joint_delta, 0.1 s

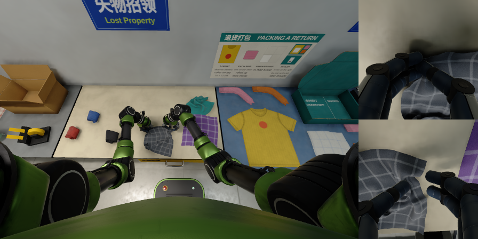R joints -26 14 71 38 -70 107, 501 54 865, 0 0 -100, 1 -100 0, 21, tips 0 -20 144, 12 18 146, -12 18 146. L joints 10 10 69 39 -85 78, 511 230 818, 0 1 -100, 8 -100 -1, 0, tips 0 5 144, 12 -3 147, -12 -1 146. Torso joints 768. Base. Head 0 62. Camera 98 1 1754, 47 0 -88, 0 -100 0

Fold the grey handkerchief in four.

R494501476490574561488t500510497i500493498m500493498 L500500499500501500500t500486492i500513494m500510495 B500500500 E501500
